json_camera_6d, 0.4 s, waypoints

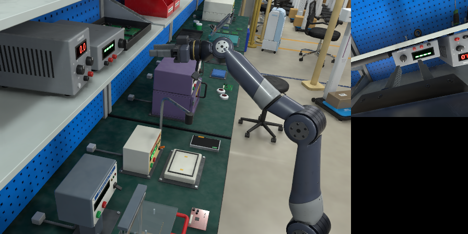R -67 -221 1087, -98 -4 21, -21 49 -84, 47. Camera 1778, 8 -86 -51
{"arm": {"position": [-0.067, -0.221, 1.087], "rotation": [0.072, 0.868, 0.491, -0.205, 0.494, -0.845], "gripper": 0.047}}

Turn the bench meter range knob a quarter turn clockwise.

{"arm": {"position": [-0.128, -0.250, 1.121], "rotation": [-0.108, 0.853, 0.511, -0.244, 0.475, -0.845], "gripper": 0.047}}
